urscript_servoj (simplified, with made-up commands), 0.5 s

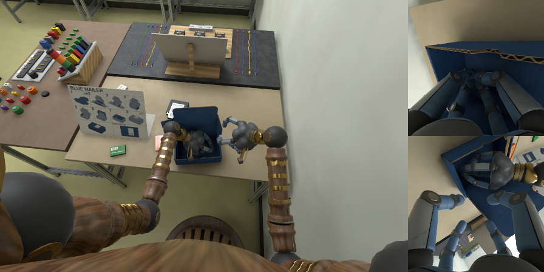R joints -17 -7 8 118 29 -80 -27, 576 -31 224, 39 54 -74, 63 43 65, 74, tips 0 -47 179, 47 0 179, 0 47 179, -47 0 179. L joints -31 4 33 79 39 -81 -46, 583 59 21, 9 -65 -75, -77 43 -47, 0, tips 0 6 177, 10 0 181, 2 -11 181, -8 -3 179. Torso joints 572. Base. Camera 98 12 1020, 49 8 -87, 16 -99 0
right: servoj([-0.3013, -0.1175, 0.1410, 2.0657, 0.5126, -1.4015, -0.4654])
right: rq_move(158)
right: set_thumb([0.000, -0.047, 0.179])
right: set_index([0.047, 0.000, 0.179])
right: set_middle([0.000, 0.047, 0.179])
right: set_ring([-0.047, 0.000, 0.179])
left: servoj([-0.5338, 0.0771, 0.5847, 1.3854, 0.6794, -1.4137, -0.8003])
left: rq_move(255)
left: set_thumb([0.000, 0.006, 0.177])
left: set_index([0.010, 0.000, 0.181])
left: set_middle([0.002, -0.011, 0.181])
left: set_ring([-0.008, -0.003, 0.179])
set_torso([0.572])
set_base([0.000, 0.000, 0.0000])

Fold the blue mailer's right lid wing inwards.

right: servoj([-0.3013, -0.0645, 0.1449, 1.8686, 0.5565, -1.3112, -0.5990])
right: set_thumb([0.000, -0.046, 0.179])
right: set_index([0.048, 0.000, 0.179])
left: servoj([-0.5132, 0.0884, 0.6014, 1.3164, 0.7455, -1.3937, -0.8781])
left: set_thumb([0.000, -0.023, 0.154])
left: set_index([-0.040, 0.000, 0.136])
left: set_middle([0.000, 0.039, 0.137])
left: set_ring([0.039, 0.000, 0.138])
set_base([0.000, 0.000, 0.0001])
